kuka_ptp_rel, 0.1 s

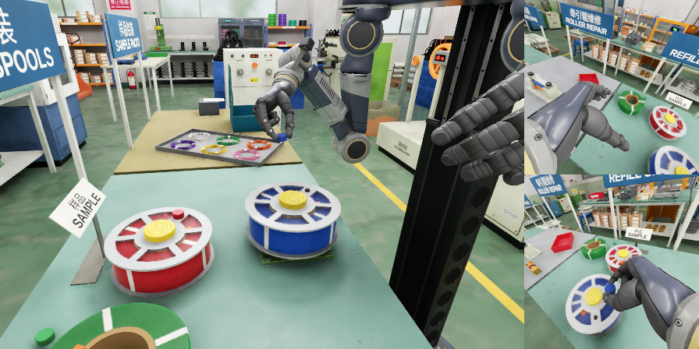R joints 39 1 -24 137 45 -97 24, 360 -98 222, 1 70 -71, 100 0 1, 8, tips 16 31 124, 15 64 125, 7 45 63, -10 43 56, -22 42 51. L joints 86 48 -34 129 75 -96 57, 390 306 352, 39 -61 -69, -86 -50 -4, 96, tips 15 12 123, 21 -106 124, 4 -106 125, -13 -107 122, -28 -104 102. Torso joints 619. Base. Camera 660 478 428, -36 -83 -43, -92 40 0

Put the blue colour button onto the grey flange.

R: PTP_REL {A1 -1.82, A2 -7.74, A3 -1.11, A4 1.43, A5 -4.57, A6 4.07, A7 -4.01}
R: GRIP(0.0)
